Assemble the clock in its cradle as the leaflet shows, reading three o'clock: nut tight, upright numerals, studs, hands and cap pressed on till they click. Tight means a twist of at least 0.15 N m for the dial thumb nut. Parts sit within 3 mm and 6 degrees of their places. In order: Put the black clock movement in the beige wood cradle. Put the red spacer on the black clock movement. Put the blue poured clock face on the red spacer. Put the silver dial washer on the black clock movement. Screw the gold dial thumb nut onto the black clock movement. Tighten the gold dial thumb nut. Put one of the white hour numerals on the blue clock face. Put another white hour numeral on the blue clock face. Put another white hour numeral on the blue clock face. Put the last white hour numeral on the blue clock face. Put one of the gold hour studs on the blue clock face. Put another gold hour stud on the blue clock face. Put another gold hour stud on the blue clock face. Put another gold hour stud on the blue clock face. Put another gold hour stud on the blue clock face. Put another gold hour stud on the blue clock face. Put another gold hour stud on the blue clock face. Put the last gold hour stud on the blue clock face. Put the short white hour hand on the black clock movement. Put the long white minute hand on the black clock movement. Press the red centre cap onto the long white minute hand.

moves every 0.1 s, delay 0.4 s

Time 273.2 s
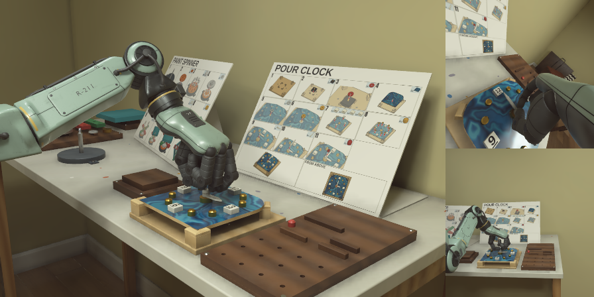C514 R492569455501600501586499449000t523545626i527565630m508554576r487552568e400535413

R499505501
R499502501
R499500501
hold
hold
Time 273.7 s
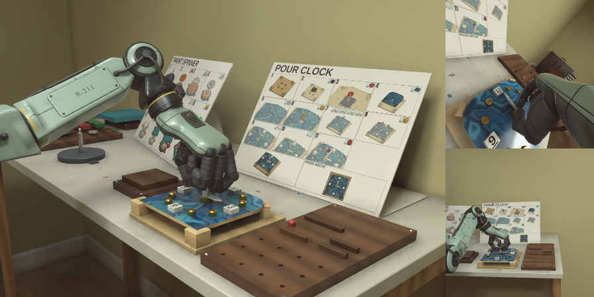C514 R492569455501600501586499449000t523545626i527566630m508554576r487552568e400535413

Rt500505498i500492496
Rt500502499i500497498
Rt500499500i501500500
Ri500501500
Rt500498500i500501500
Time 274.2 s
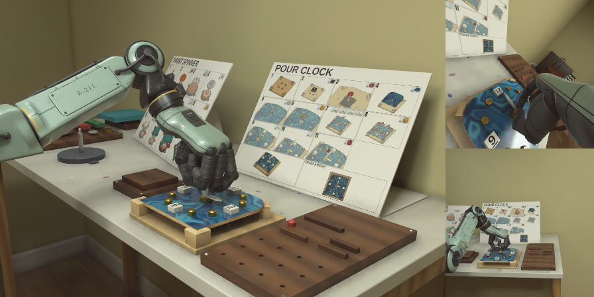C514 R492569455501600500586500449000t522545627i526566631m508554576r487552568e400535413

Rt500498500i500501500
R500500500t500496500i500503500
Rt500491502i499510499m500499504r500499503
Rt500490502i498509499m500498508r500497507
Rt500491502i498505500m500498509r500497508
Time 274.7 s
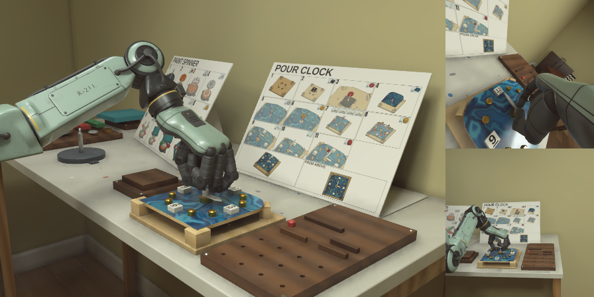C514 R492569455500600500586500449000t522544627i526567631m508554576r487552568e400535413

R501499500t500499500i498500500m500499508r500499507
R501494500t500503500m500500506r500500505
R503490498t500504500
R513492494r500500502
R523497489
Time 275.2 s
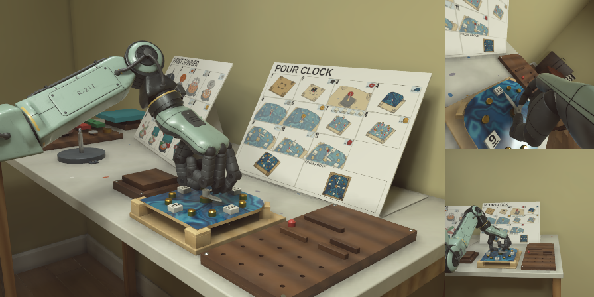C514 R492569455500600500586500449011t522533629i524576631m508552585r487548576e400535413

R533500485
R540501482
R544502480500499500500m499500501
R544502479
R542501480
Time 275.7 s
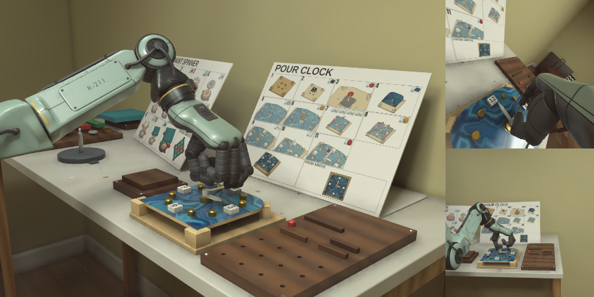C514 R501566451500600500586500449007t522537629i524575630m508552589r487549579e406533414

R537501483
R528501487
R519501491
R509500496
hold
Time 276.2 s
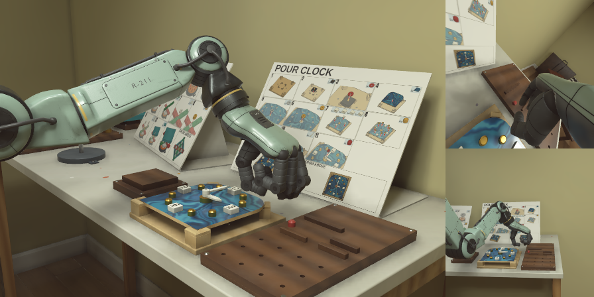C514 R524567440499600500587501450007t522537629i524575630m508552590r487549580e421526414

hold
hold
R499507500
R499514500
R500519500
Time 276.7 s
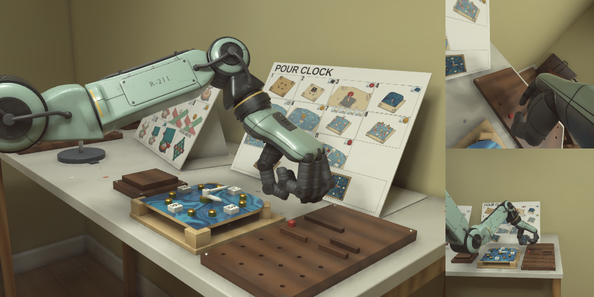C514 R529567438500600500587500450007t522537629i524575630m508552590r487549580e424524414

R500520500
R499517500
R499511500
R500504500
hold
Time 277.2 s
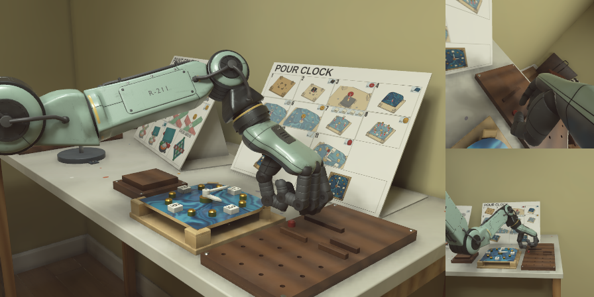C514 R529575438500600500587500450007t522537629i524575630m508552590r487549580e423525413

hold
Rt500502500i500497500
Rt500504500i501495500
hold
Rt500503500i501495500
Rt500502500i500495500
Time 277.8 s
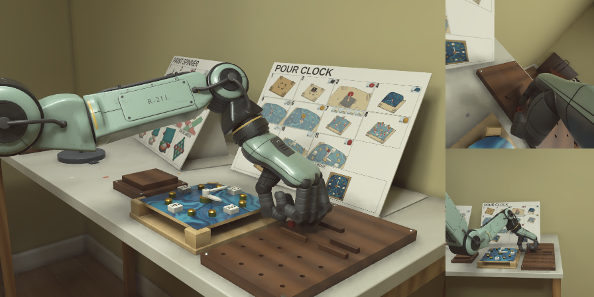C514 R529578438500600500587500450007t522538629i524575631m508552590r487549580e423525413

Rt500503500i500495500
Rt500503500i500498500
Rt500501499i500498499m500500499
R500501500t501502497i501496497m500500497r500500497
Rm501500496r500500496
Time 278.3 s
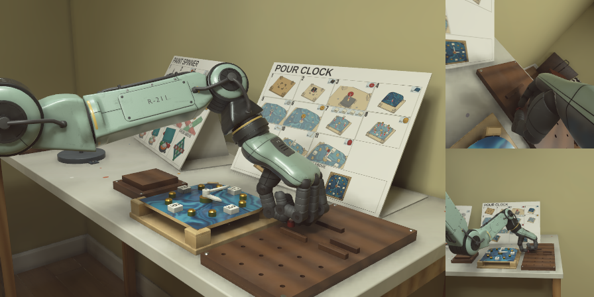C514 R529578438500600500587500450000t522542629i524568631m507552590r487549580e423525413

R500498500t501505498i501495498m501500496
R500494500m500500496r500500497
R496490502500498500500m500500496r500500497
R490488505500496500500t500506498m500500496r500500497
R481489509500492500500m500500496r500501497
R471490513500487500500m500500496r500501497
